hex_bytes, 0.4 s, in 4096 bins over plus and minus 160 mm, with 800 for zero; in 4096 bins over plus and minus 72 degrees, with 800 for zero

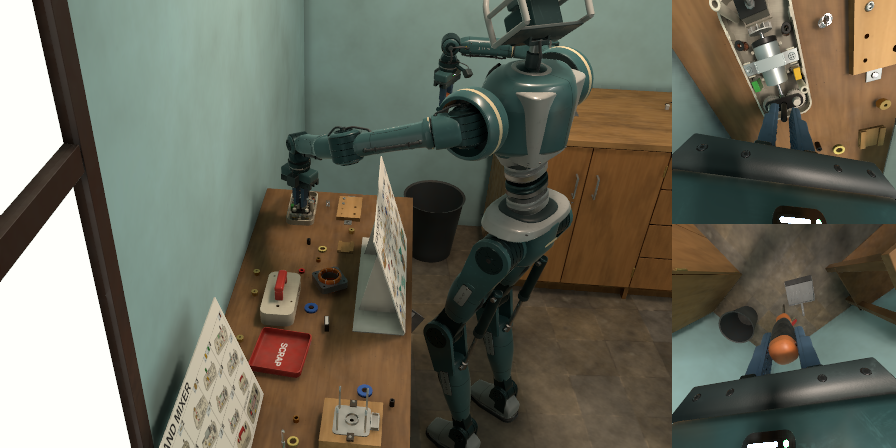R 398 1046 2288, 1 100 0, -58 1 -82, 30. L -90 1207 1883, 1 100 1, 83 0 -56, 16. Base. Camera 1275, 1 56 83, 100 -2 0

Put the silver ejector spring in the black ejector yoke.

800800800800800800FFF802804605800800800D9C800800800
